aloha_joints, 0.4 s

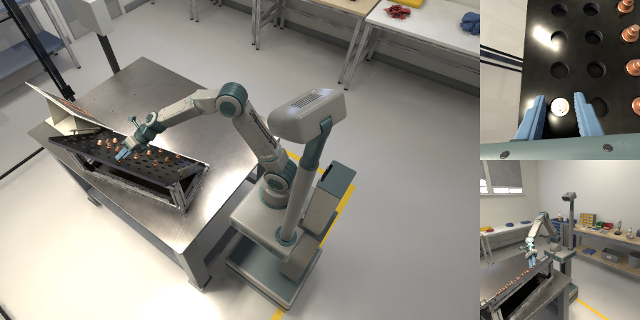R joints -8 29 15 97 69 26 138, 644 328 297, 42 69 -59, 24 -71 -66, 34. Torso joints 590. Base. Camera -199 626 1284, 35 -47 -81, -81 -59 -1
[-0.146, 0.498, 0.263, 1.697, 1.205, 0.450, 2.417, 0.31, 0.590, 0.000, 0.000, 0.000]

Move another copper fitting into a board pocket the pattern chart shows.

[-0.147, 0.500, 0.264, 1.697, 1.206, 0.447, 2.415, 0.00, 0.590, 0.000, 0.000, 0.000]
